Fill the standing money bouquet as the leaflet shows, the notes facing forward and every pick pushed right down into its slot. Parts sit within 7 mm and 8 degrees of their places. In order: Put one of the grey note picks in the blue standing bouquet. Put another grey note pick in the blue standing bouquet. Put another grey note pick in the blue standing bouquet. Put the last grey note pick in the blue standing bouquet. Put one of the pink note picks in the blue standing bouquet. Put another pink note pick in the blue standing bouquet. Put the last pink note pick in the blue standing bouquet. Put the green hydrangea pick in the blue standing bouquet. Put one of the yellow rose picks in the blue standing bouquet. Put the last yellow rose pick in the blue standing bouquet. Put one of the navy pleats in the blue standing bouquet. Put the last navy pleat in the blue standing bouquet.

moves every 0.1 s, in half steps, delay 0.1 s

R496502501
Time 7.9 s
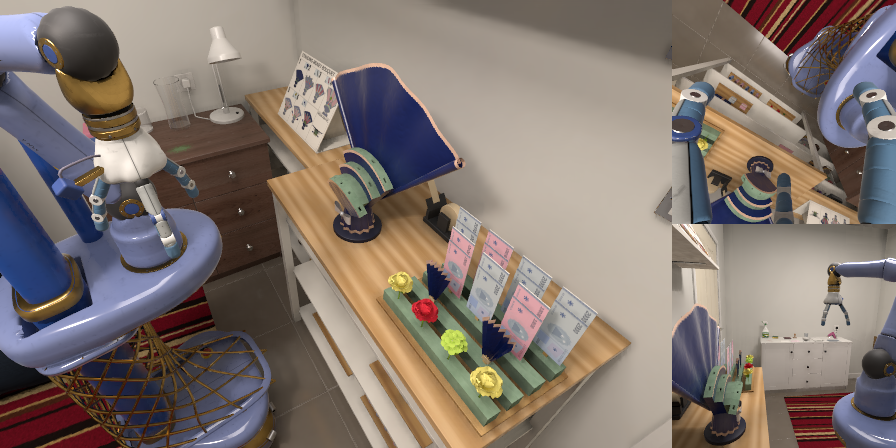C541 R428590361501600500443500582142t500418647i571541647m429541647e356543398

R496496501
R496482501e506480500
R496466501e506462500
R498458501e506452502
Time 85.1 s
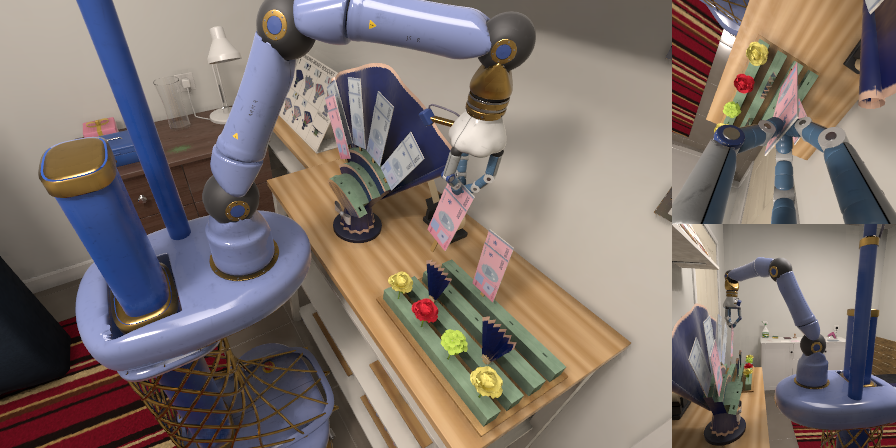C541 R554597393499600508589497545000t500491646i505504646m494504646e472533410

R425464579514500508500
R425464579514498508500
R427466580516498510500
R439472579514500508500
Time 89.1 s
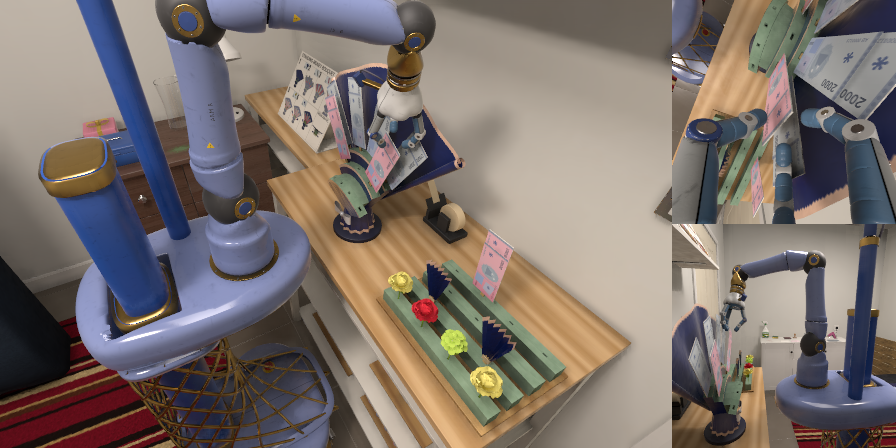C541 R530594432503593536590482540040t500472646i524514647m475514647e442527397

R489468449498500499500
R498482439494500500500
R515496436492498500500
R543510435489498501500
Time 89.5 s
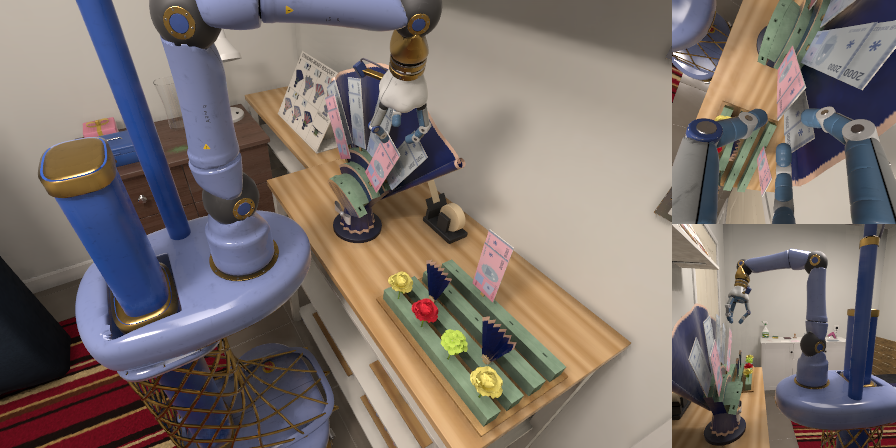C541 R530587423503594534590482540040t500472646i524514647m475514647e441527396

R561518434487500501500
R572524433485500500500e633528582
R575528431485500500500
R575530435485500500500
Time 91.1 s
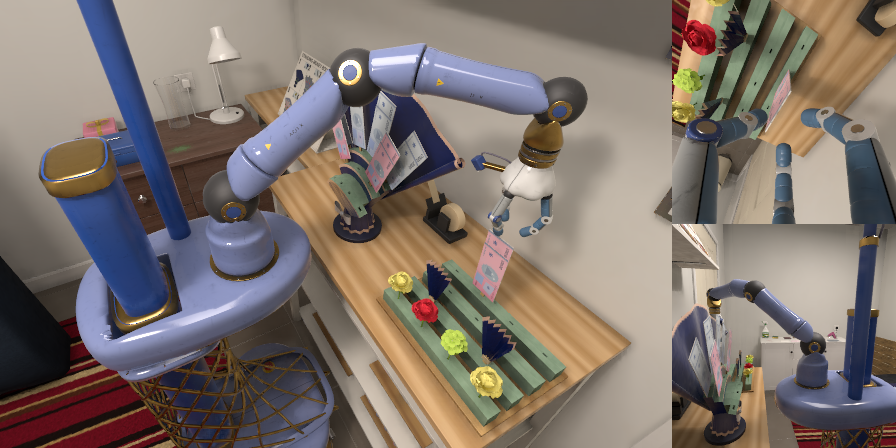C541 R584622389500600500589500545040t500472646i524514647m475514647e502555413

hold
R494520498500500500500t500505500i495497500m505498500
R492538500
R492544500t500505500m505498500e534542513
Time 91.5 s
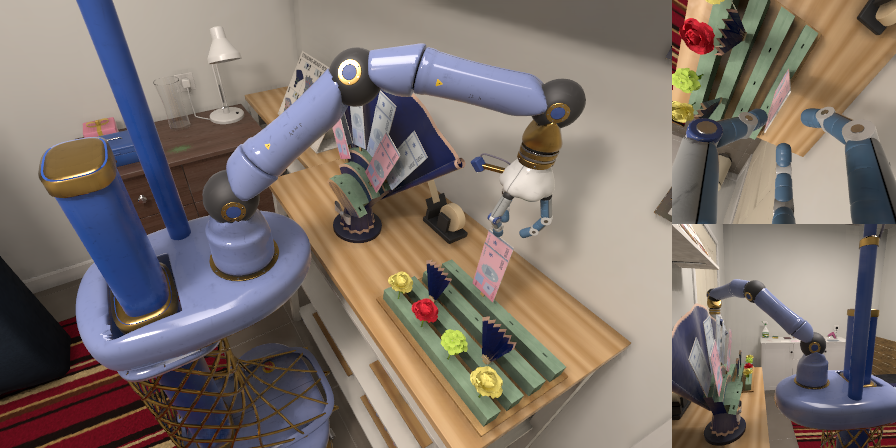C541 R584623389500600500589499545039t500473646i524514647m476514647e502555413

R496538501t500505500i495497500m505497500
R498526499t500505500i495497500m505497500
R498512499t500505500i495497500m505497500
R498504499t500505500i495497500m505497500
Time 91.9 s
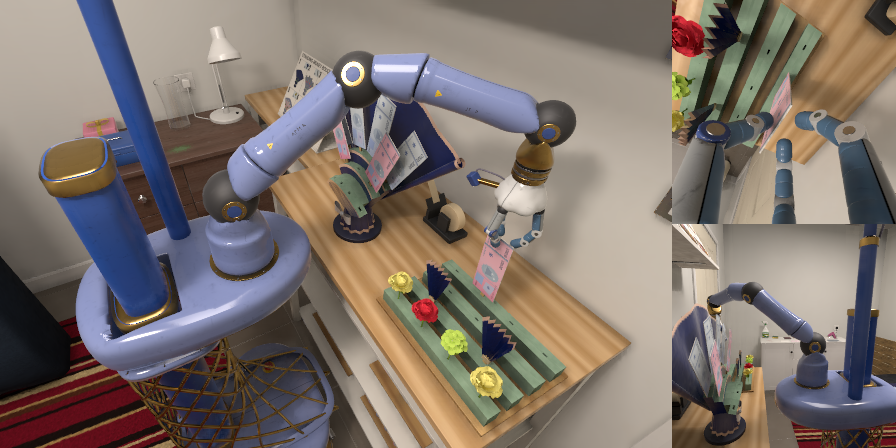C541 R584631389500600500589500545025t500480647i518510647m482511647e503557415

Rt500505500i495497500m505497500
Rt500505500i495497500m505497500
R496500499t500505500i495497499m505497499
Rt500505500i495497499m505497499
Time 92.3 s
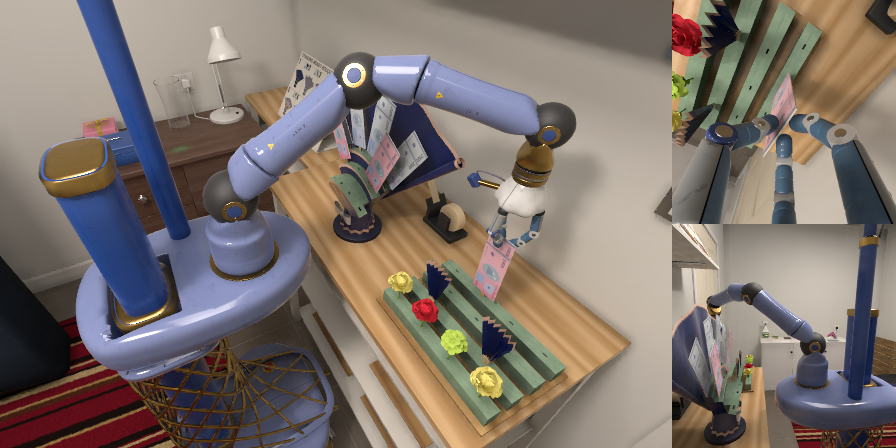C541 R584631390500600500589500545014t500485647i513508647m487508647e503558415

Rt500505500i495497500m505497500
Rt500505500i496497500
Rt500499500i500499500m504497500
Rt500503498i496497497m504497497
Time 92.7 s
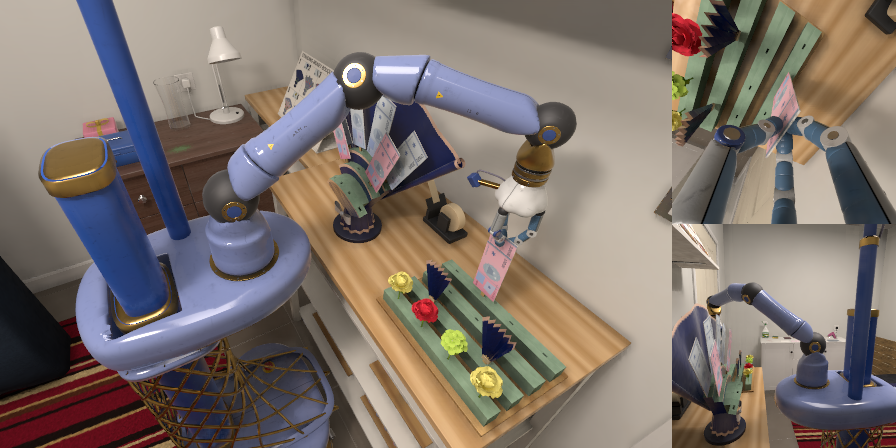C541 R584631390500600500589500545003t500490647i507505647m492505647e503558415

R494500498t500509495i490493493m510494493
R494490498t500515492i484491489m514491489
R494476498i484490489m514491490
R495466497m515491489
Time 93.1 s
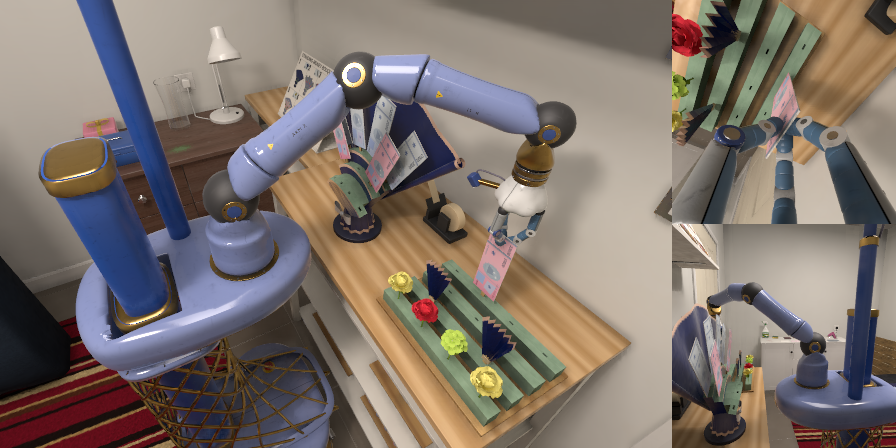C541 R584630390500600500589500545000t500491646i506504646m494504646e503557415

R495460497
R494460498m514491490
R494462498
R494478498
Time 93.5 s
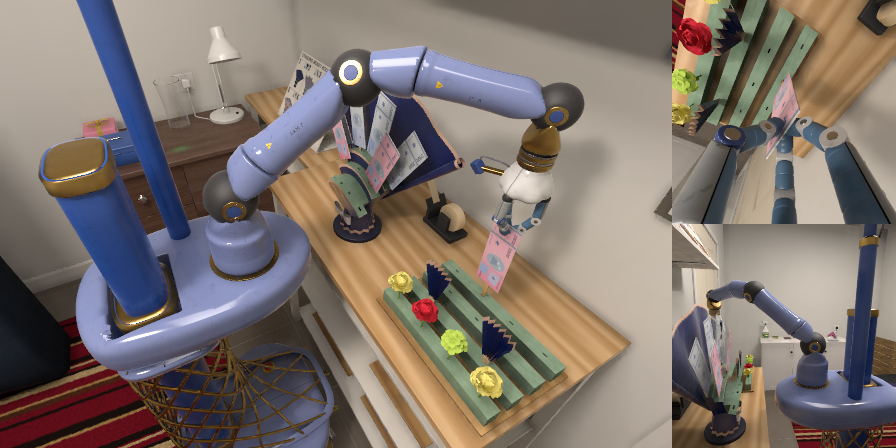C541 R584624390500600500589500545000t500492646i506504646m495504646e502556414

hold
hold
R496500499
hold
R487488501
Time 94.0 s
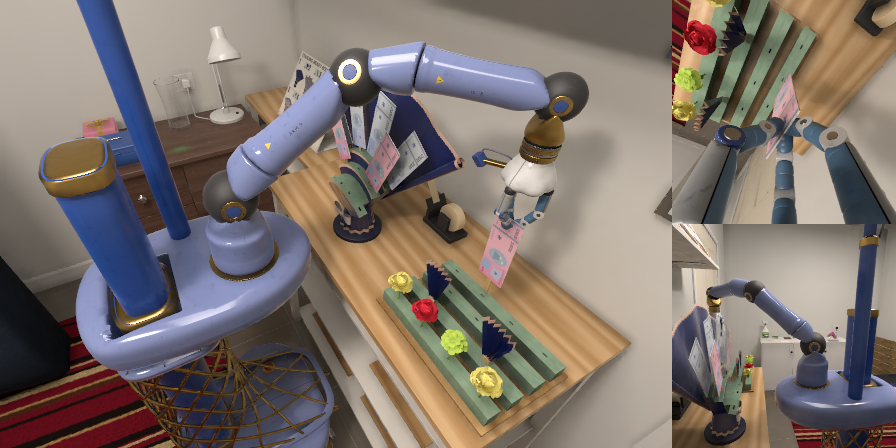C541 R584620390500600500589500545000t500492646i506504646m495504646e502555413

R474464503
R452444510
R430434514499500502500
R414434520
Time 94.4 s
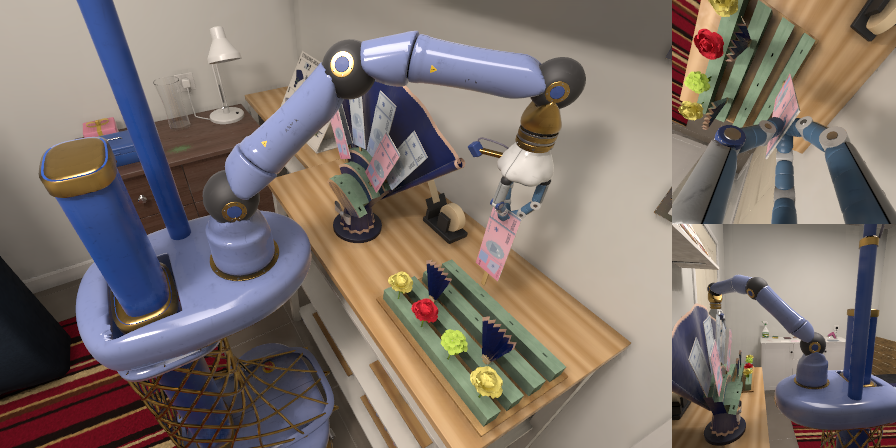C541 R582615390500600500589499545000t500492646i506504646m495504646e497551414

R406436524499500504500
R405440530e450472524
R405446538
R404452547499500504500
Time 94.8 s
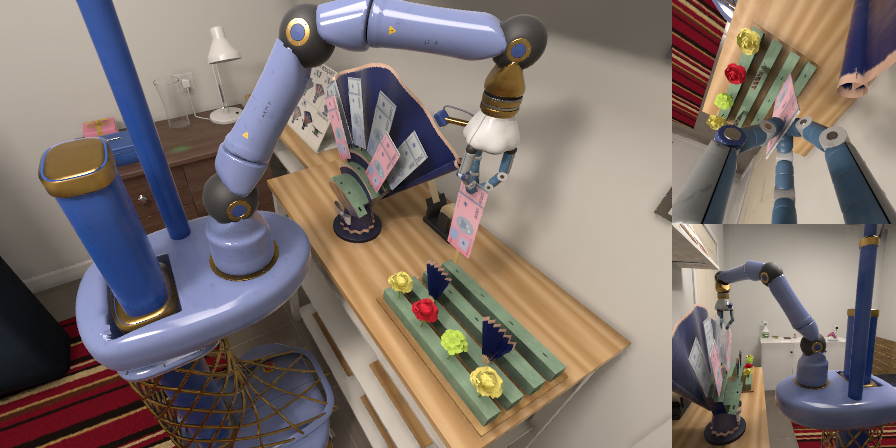C541 R562600396499600500589500546000t500492646i506504646m495504646e479538417

R405458553
R407464562499500504500
R407468568
R412468573499502504500
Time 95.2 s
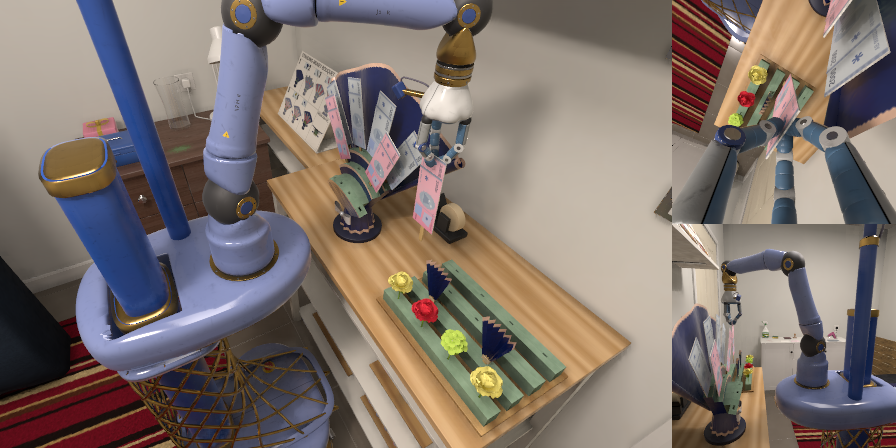C541 R544591407498600500589501546000t500492646i506504646m495504646e458529412

R416468579
R423468585
R430470589
R436472592503502503500
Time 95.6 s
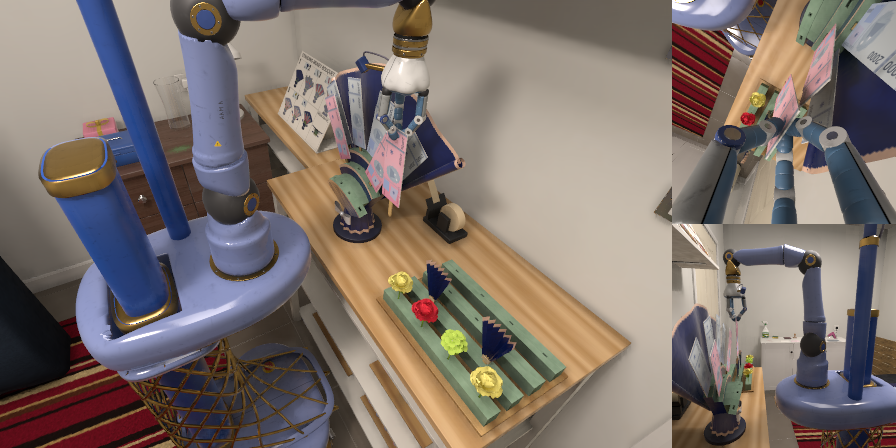C541 R528585424497600500589502545000t500492646i506504646m495504646e445527399

R439472595504502501500
R440472598
R442476598502502501500
R455480598502502499500
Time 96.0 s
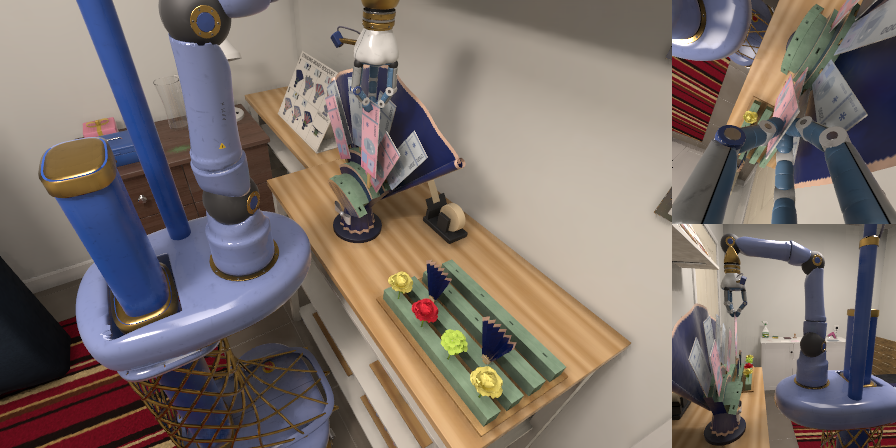C541 R518579441498600501589502545000t500492646i506504646m495504646e443527397

R469486591503500495500
R484498574504500493500
R494516552502500494500
R498520529501500496500
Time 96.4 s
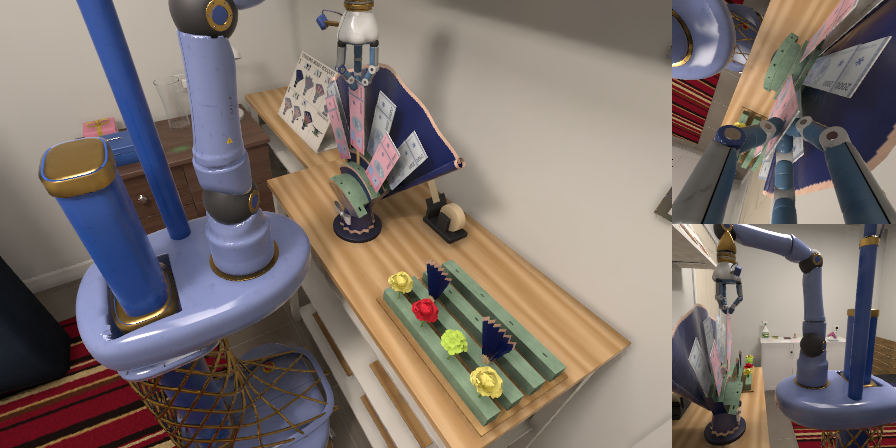C541 R511575463501600502590498544000t500492646i506504646m495504646e445527404

R497512512
hold
hold
hold
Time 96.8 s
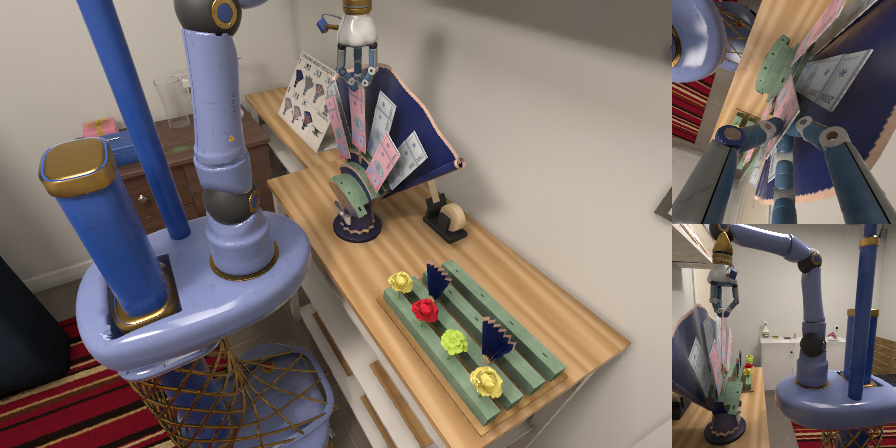C541 R511578467503600502590496544000t500492646i506504646m495504646e445527406

R493506494502500501500
R490510491
R489514493
R492518498
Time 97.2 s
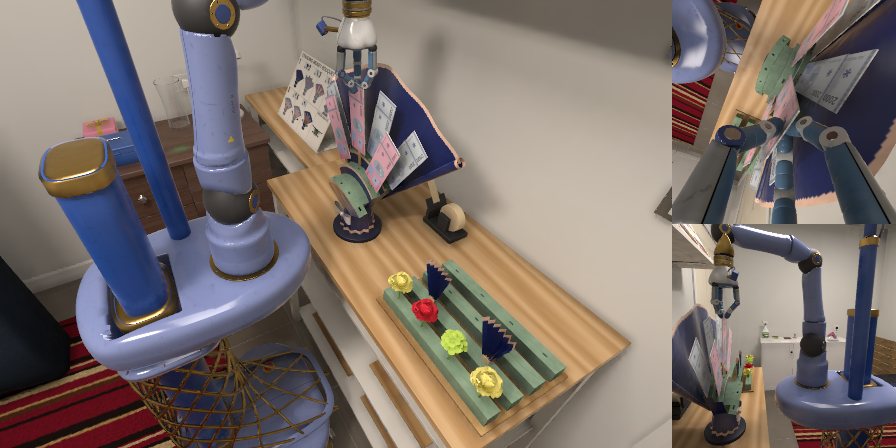C541 R511579466503600503590496544000t500492646i506504646m495504646e445527405

R498526501499500502500
R499532502
R501534502503500495500
R500534500508500486500
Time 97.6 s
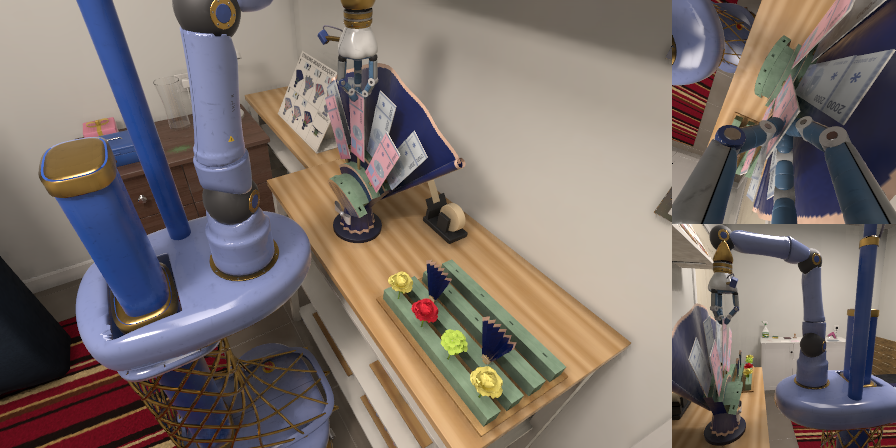C541 R512585466502600503590497544000t500492646i506504646m495504646e445527406

R497530497509500482500
R492528498509500482500
R492518500506500487500
hold
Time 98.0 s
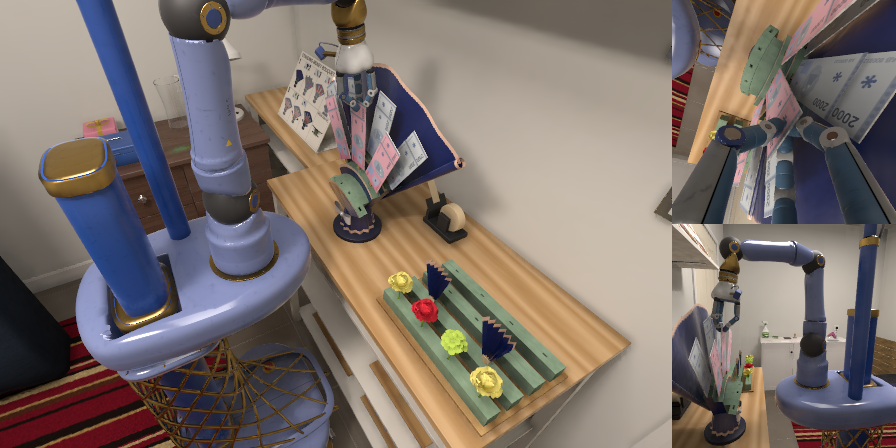C541 R512590467513599509589485544000t500492646i506504646m495504646e443527399

R496504499
R496504499
Rt500509496i488492493m511493493
Rt500503499i496497498m504497498
R494502498t500499500i501500500m499500500
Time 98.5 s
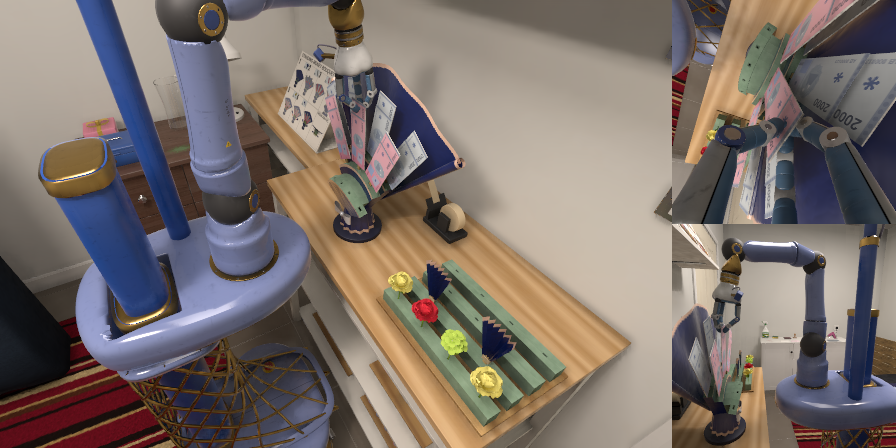C541 R512591467515598509588482544000t500492646i506504646m495505646e442527397

R494500498t500499500i501500500m499500500
R494500498t500498499i502500499m499500499
R494498498t500498499i502501499m498501499
Rt500494500i505503500m495503500
R494496498t500487500i510505500m488506500
R494494498t500484501i514507501m485507501
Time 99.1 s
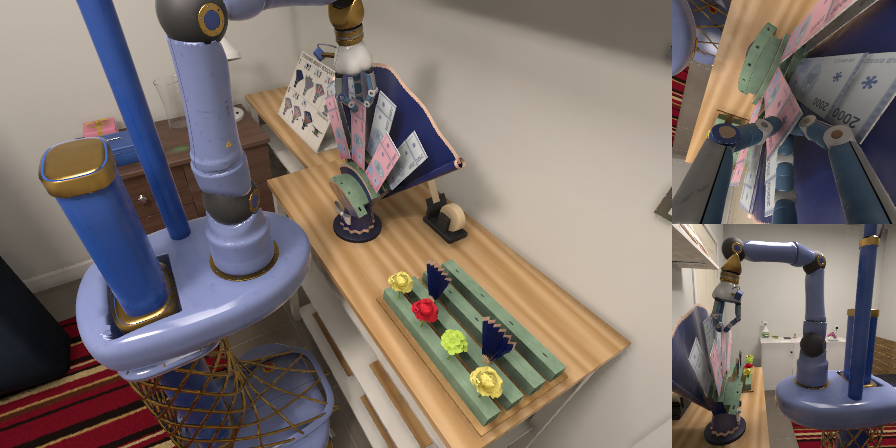C541 R512590467515598509588482544007t500488646i509506646m492506646e442527397

R494486498t500482500i517509500m483509500
R492476498t500483500i517510500m483509500
R492464498t500485500i516509500m484509500
R493458494
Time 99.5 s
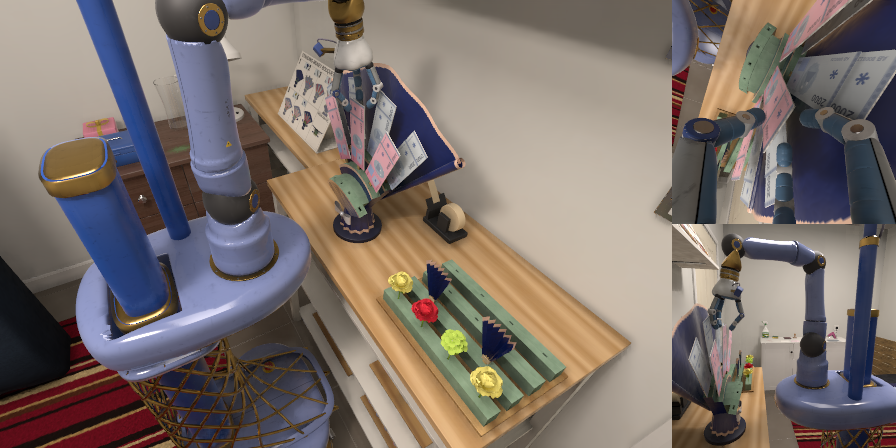C541 R512587467515598510588482544046t500467646i526515646m474515646e442527397

R488466482
R483480464499500502500e513500512
R486496438
R491512417499500504500
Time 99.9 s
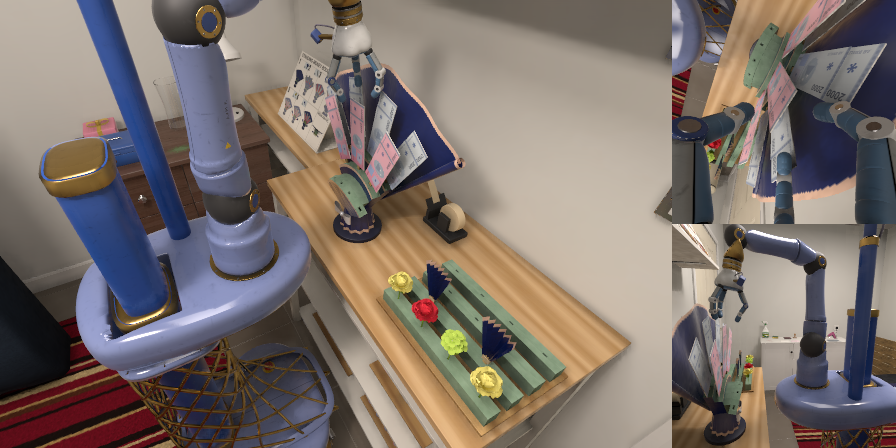C541 R511580464515598510588482544068t500458647i536521646m464521646e442527393

R501528403
R507538398499498504500
R513544400497498505500
R518548403497500505500
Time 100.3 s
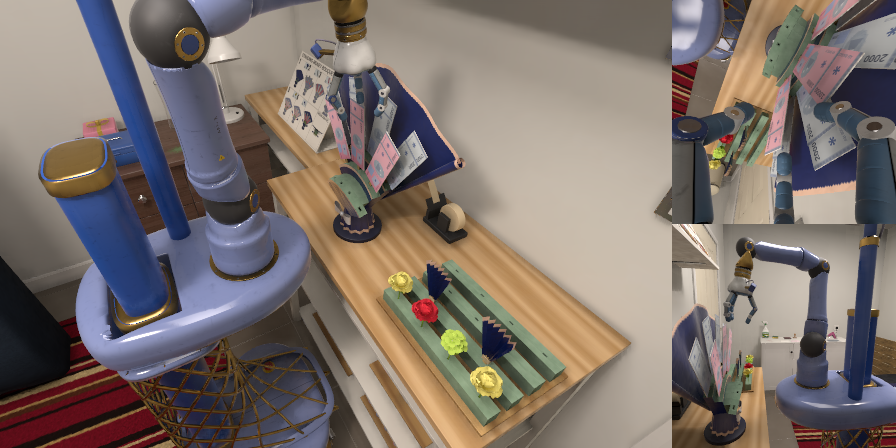C541 R512584444514599510588483544068t500458647i536521646m463521646e438530380

R523552409497500505500
R526554410e523490531
R528556412497500503500e531486539
R527558414497500505500e536484551
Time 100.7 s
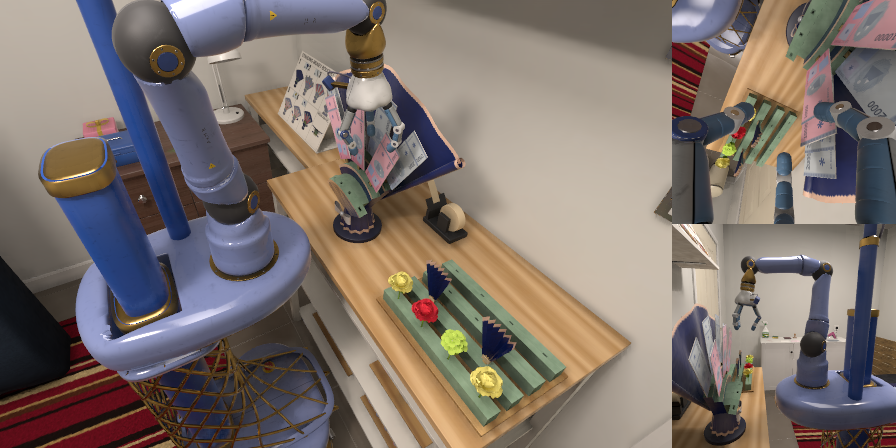C541 R517593427511599508588487545068t500458647i536521646m463521646e436531374

R527558416497500505500
R526558418497500503500
R520552427499500504500
R513544437499500504500e560480585
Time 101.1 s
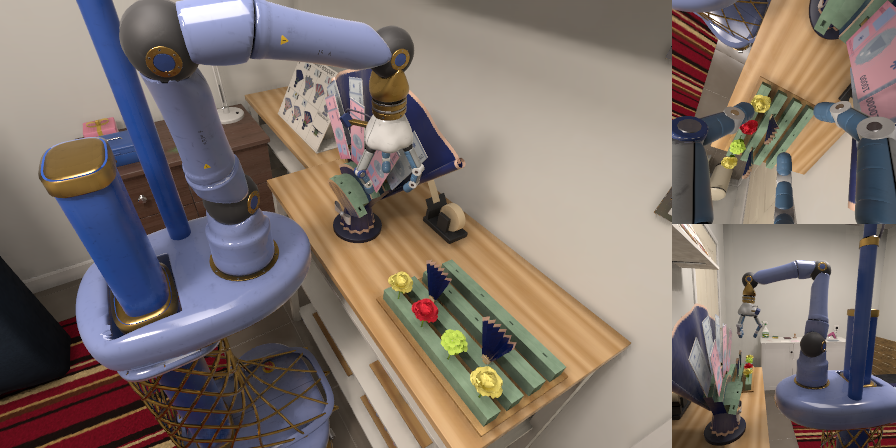C541 R525607407507600507589491545068t500458647i536521646m463521646e438531376

R514536425498506501500e561492535
R523538415496506499500e571504507
R531550423496498501500e585514486
R535556425494498500500e589530445
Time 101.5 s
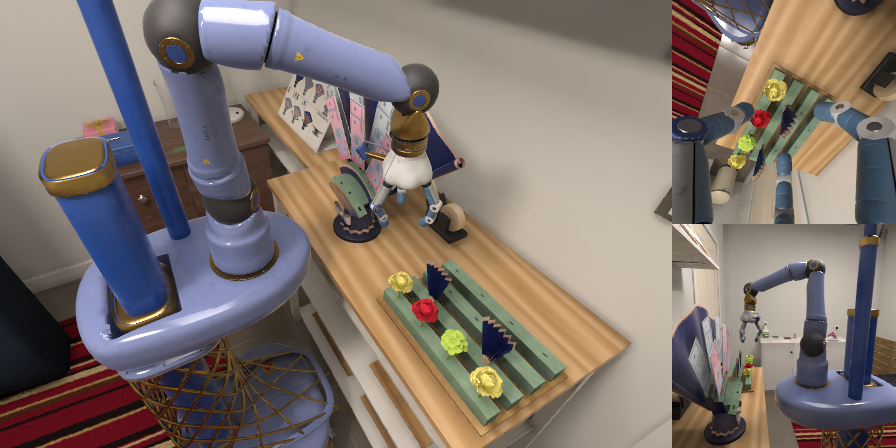C541 R532616391505600506590492544068t500458647i536521646m463521646e445530380

R536560421494498500500e589546414
R536562412496500501500e588556412
R535562416496500501500
R538560419496500501500
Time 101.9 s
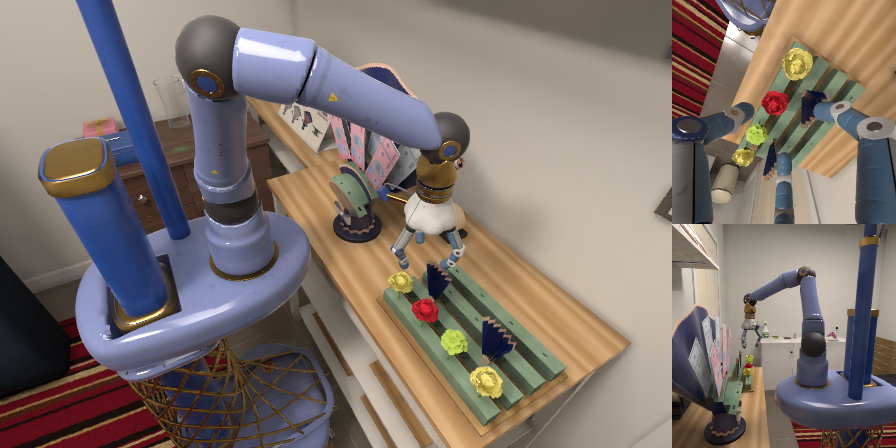C541 R540628374503600504589495545069t500458647i537521646m463522646e457536368

R540560420496500501500
R544560423496500501500
R543560435496500501500
R531556453496500501500
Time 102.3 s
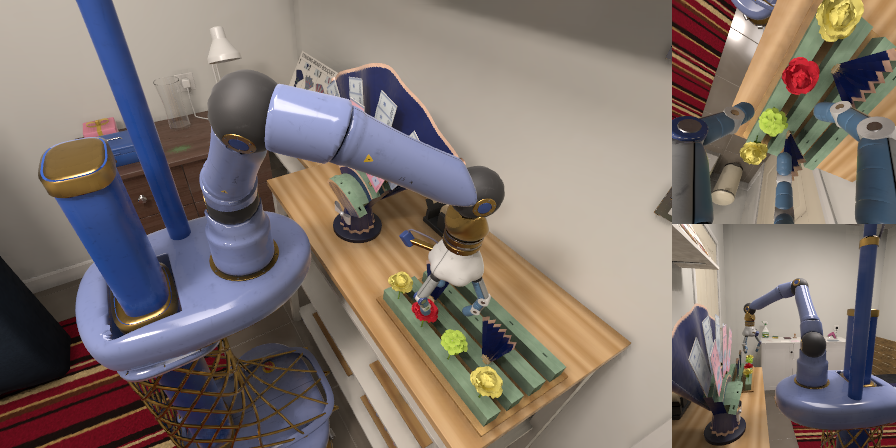C541 R549641357501600502589498545069t500458647i537521646m463522646e467547354

R520548470
R510528486
hold
hold
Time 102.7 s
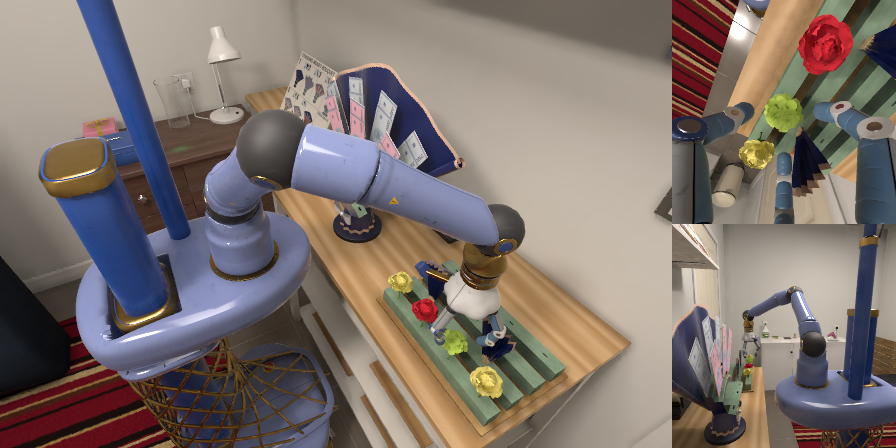C541 R554650349500600501589500545069t500458647i537521646m463522646e474555349

hold
hold
R499514502t500503500i497498500m502498500
R499530502498500499500t500509500i492496500m507495500
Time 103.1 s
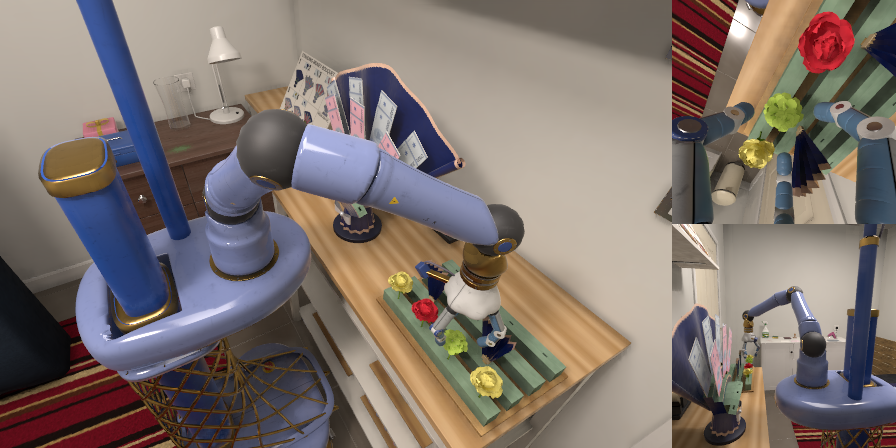C541 R554650350500600500589499545069t500458647i537521646m463522646e474555349

R498540499t500512500i490494500m510494500
R497538497t500511500i490494500m510494500e539540488
R496524499t500502500i497498500m502499500e533540486
R496512499t500505498i493496498m506497498e529532491
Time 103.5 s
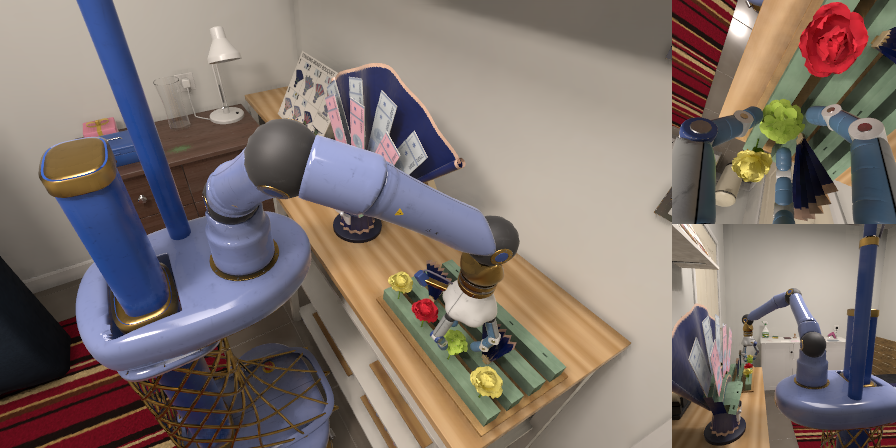C541 R555656350500600499589500545051t500467647i529517647m470517646e476558347

Rt500509497i490494496m510495496
R496502499t500511496i488493495m512493495
hold
R497498497t500512497i489493496m511493497
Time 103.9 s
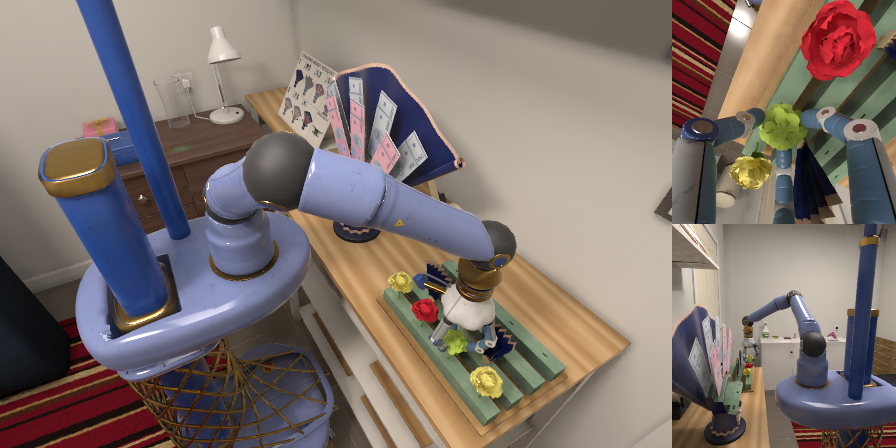C541 R554659350500600499589500545042t500470646i524514645m475515645e476560345

R499488498t500511497
R498478499
R496468499
R496460499
